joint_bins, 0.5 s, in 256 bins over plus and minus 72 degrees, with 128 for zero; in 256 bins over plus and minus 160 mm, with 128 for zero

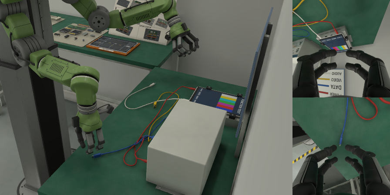R joints 18 -32 58 71 41 -120 53, 387 -299 64, 0 0 -100, 86 -50 0, 20, tips 18 -18 146, 18 17 146, -18 18 147, -18 -18 146. L joints 29 -24 55 79 61 -97 -108, 542 301 192, 62 -25 -74, 37 93 0, 20, tips 18 18 130, 18 -18 131, -18 -18 130, -18 18 130. Torso joints 827. Base. Camera 859 -959 769, -32 78 -54, 91 40 3

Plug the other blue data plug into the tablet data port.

128 128 128 128 127 129 129 40 128 128 128 128 128 128 128 128 128 128 128 128 128 128 128 128 128 128 128 73 128 139 137 128 117 137 128 117 137 128 138 137 128 128 128 128
